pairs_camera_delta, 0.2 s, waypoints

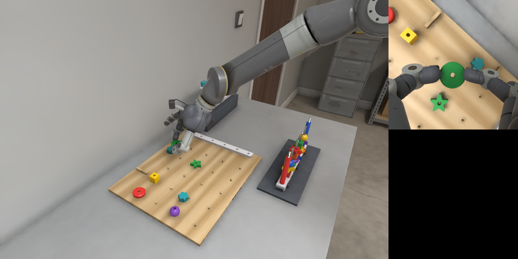R -67 48 869, -54 68 49, -7 -62 78, 31, tips 0 -30 158, 30 103 172, 0 25 160, -30 103 172. Base. Camera 595, 1 -85 -52

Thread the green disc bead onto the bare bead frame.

position x=+49 y=-13 z=-19 rotation rx=-0.6 ry=-3.8 rz=-2.4 grip=-15 thumb thumb_x=+0 thumb_y=+3 thumb_z=-1 index index_x=+0 index_y=-2 index_z=+0 middle middle_x=+0 middle_y=-5 middle_z=-2 ring ring_x=+0 ring_y=-2 ring_z=+1 | base forward=+0 left=+0 turn_left=+0.0
